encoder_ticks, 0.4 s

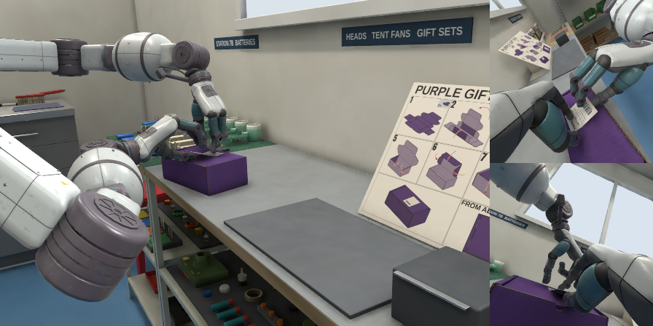R joints 74 39 -78 126 136 77 -84, 694 -6 107, 83 16 -53, 54 -9 83, 19, tips 22 36 153, 30 75 155, 6 75 154. L joints 114 37 -88 93 97 -62 -26, 753 32 101, -2 13 -99, -19 97 13, 15, tips 21 -33 153, 23 -81 155, 9 -54 93. Torso joints 392. Base. Camera 283 -1086 368, 44 86 -26, 88 -47 -6
2887,2491,1158,3480,3600,2920,1089,19,22,36,153,30,75,155,6,75,154,3345,2465,1050,3106,3155,1348,1751,15,21,-33,153,23,-81,155,9,-54,93,392,0,0,2048

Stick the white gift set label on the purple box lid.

2864,2513,1152,3506,3551,2927,1102,20,21,35,153,30,75,154,6,75,154,3343,2461,1044,3102,3150,1346,1752,18,21,-33,153,22,-89,156,9,-54,93,392,0,0,2048
